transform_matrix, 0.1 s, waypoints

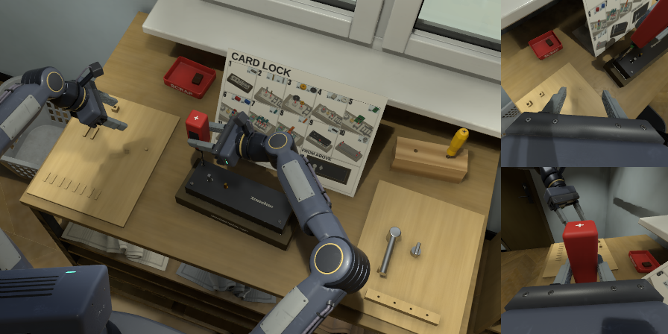R 583 81 231, 5 95 -30, 100 -5 1, 42. L 567 292 229, 40 -40 -82, -71 -71 0, 68. Base. Camera -81 -298 1413, 46 17 -87, 36 -93 1
right matrix: 0.000 0.999 0.048 0.583 0.301 -0.046 0.953 0.081 0.954 0.015 -0.300 0.231; gripper: 0.042
left matrix: 0.580 -0.709 0.401 0.567 -0.586 -0.705 -0.399 0.292 0.566 -0.003 -0.825 0.229; gripper: 0.068
base: 0.000 0.000 0.000

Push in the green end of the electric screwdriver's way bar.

right matrix: 0.007 0.998 0.061 0.584 0.299 -0.061 0.952 0.082 0.954 0.011 -0.299 0.224; gripper: 0.032
left matrix: 0.580 -0.707 0.404 0.568 -0.582 -0.707 -0.401 0.292 0.569 -0.003 -0.822 0.228
base: 0.000 0.001 0.000
